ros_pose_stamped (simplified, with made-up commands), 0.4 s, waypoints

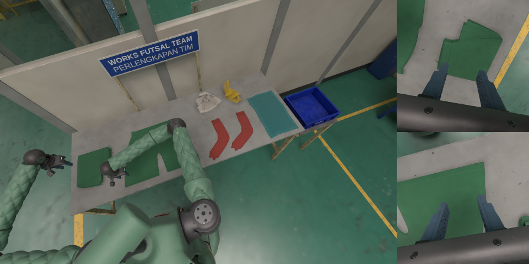R 544 249 954, 0 0 -100, 1 100 0, 46. L 650 498 1179, 8 -1 -100, 0 100 0, 46. Base. Camera 45 -273 2160, 46 -8 -88, -33 -94 -9
right_pose: {position: {x: 0.5438, y: 0.2492, z: 0.9539}, orientation: {x: -0.004, y: -1.000, z: 0.002, w: 0.000}}
right_gripper: {position: 0.0456}
left_pose: {position: {x: 0.6498, y: 0.4979, z: 1.1789}, orientation: {x: 0.001, y: 0.999, z: -0.003, w: 0.041}}
left_gripper: {position: 0.0458}
base: {forward: 0.0000, left: 0.0000, turn_left: 0.000}

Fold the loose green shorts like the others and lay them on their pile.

right_pose: {position: {x: 0.5392, y: 0.2620, z: 0.9195}, orientation: {x: -0.005, y: -1.000, z: 0.001, w: 0.000}}
left_pose: {position: {x: 0.7570, y: 0.4149, z: 1.0845}, orientation: {x: 0.002, y: 1.000, z: -0.002, w: 0.031}}
base: {forward: 0.0000, left: 0.0002, turn_left: 0.000}
